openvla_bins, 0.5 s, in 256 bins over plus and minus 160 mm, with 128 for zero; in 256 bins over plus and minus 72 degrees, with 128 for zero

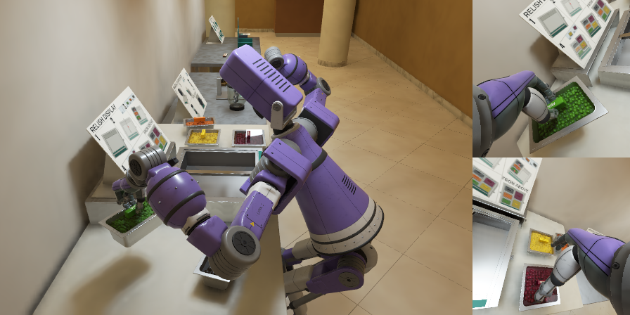R 52 -243 1515, 1 87 49, -90 -21 39, 96, tips 15 -12 123, 24 105 124, 6 106 125, -10 40 66. L -288 143 982, -2 87 49, 81 31 -51, 11, tips 16 -34 124, 24 -59 125, 7 -60 125, -10 -42 56. Base. Camera 817, 0 -87 -49

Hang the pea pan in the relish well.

128 128 128 128 128 128 255 128 128 128 128 128 128 128 128 128 128 128 128 185 143 101 128 101 113 0 129 128 128 128 128 128 128 128 128 128 127 128 128 128 128
